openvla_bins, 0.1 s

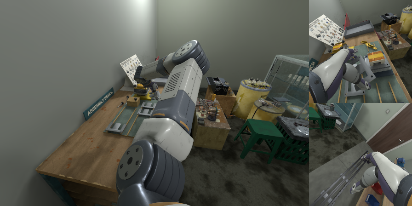R 570 250 130, 0 85 52, 99 -6 10, 96, tips 15 -12 123, 21 106 124, 4 106 125, -13 107 122, -28 104 102. L 14 -60 860, 36 78 52, 1 55 -83, 96, tips 16 10 123, 23 -126 113, 3 -110 126, -13 -106 122, -38 -124 85. Base. Head 83 31. Camera 556, 0 -85 -52

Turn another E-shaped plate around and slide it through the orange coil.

128 128 128 128 128 128 255 128 128 128 128 128 128 128 128 128 128 128 128 128 128 128 135 124 134 128 107 113 255 128 128 128 128 128 128 128 128 128 128 128 128 128 128 128 128 128 128 128 128
